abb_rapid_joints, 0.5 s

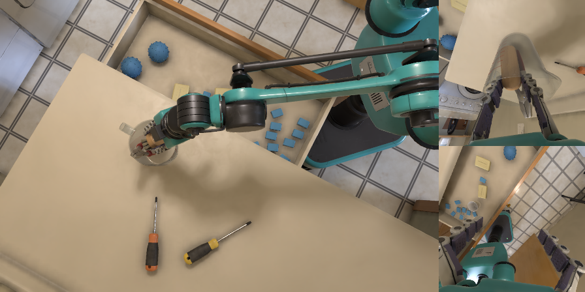R joints 14 8 95 0 90 6, 495 -297 1135, 0 0 -100, -34 -94 0, 116. L joints -13 49 101 -4 61 -156, 827 12 1012, 48 -4 -88, -13 98 -12, 39. Torso joints 124. Camera 703 182 1951, -4 -11 -99, -96 29 0
T_ROB_R: MoveAbsJ [14.3,8.1,95.0,0.0,89.7,5.7], vmax, fine, tool0;
T_ROB_R: g_MoveTo 116.0;
T_ROB_L: MoveAbsJ [-12.9,49.1,101.2,-4.4,61.2,-156.4], vmax, fine, tool0;
T_ROB_L: g_MoveTo 38.9;
Set_torso [124.3];

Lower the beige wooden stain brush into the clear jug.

T_ROB_R: MoveAbsJ [14.2,8.2,95.0,-0.1,89.7,5.7], vmax, fine, tool0;
T_ROB_L: MoveAbsJ [-12.9,49.6,102.4,-4.4,61.3,-156.4], vmax, fine, tool0;
T_ROB_L: g_MoveTo 29.4;
